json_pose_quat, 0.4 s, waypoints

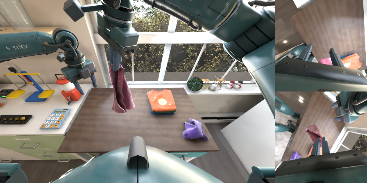R 393 77 1234, 15 26 -95, 71 64 28, 8. L 445 236 1088, -1 0 -100, 80 -61 -1, 60. Base. Head 0 43. Camera 112 0 1378, 73 0 -68, 0 -100 0
{"right": {"position": [0.393, 0.077, 1.234], "rotation": [0.017, 0.394, 0.907, 0.149], "gripper": 0.008}, "left": {"position": [0.445, 0.236, 1.088], "rotation": [0.003, -0.896, -0.444, 0.002], "gripper": 0.060}, "base": [0.000, 0.000, 0.000], "head": [0.001, 0.753]}

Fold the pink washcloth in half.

{"right": {"rotation": [0.017, 0.394, 0.906, 0.150]}, "base": [-0.002, 0.054, 0.000]}
